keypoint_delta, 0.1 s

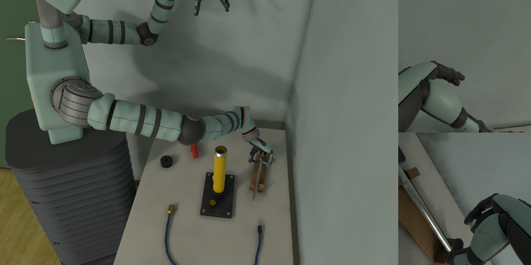R 229 985 859, -11 91 -39, 96 0 -27, 17, tips 14 18 90, 14 58 91, 5 36 63. L 41 499 1103, 16 59 -79, -98 18 -7, 81, tips 13 10 103, 18 -89 104, 3 -90 105. Base. Camera 1799, 0 69 73, 100 0 0

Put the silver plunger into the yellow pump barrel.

R501507498506500499497500502t500500501i500500500m499500500 L500500500t500500500 B500500500
